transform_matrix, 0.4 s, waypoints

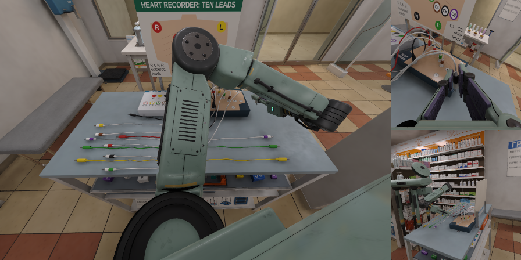R 565 -433 1019, 93 -2 -38, 9 -96 26, 11. Base. Camera 228 -27 1344, 60 -23 -76, -36 -93 0
matrix: 0.368 0.090 0.926 0.565 0.276 -0.961 -0.016 -0.433 0.888 0.261 -0.378 1.019; gripper: 0.011
base: 0.000 0.000 0.000

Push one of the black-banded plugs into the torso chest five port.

matrix: 0.061 -0.076 0.995 0.638 0.035 -0.996 -0.079 -0.413 0.998 0.040 -0.058 1.009; gripper: 0.000
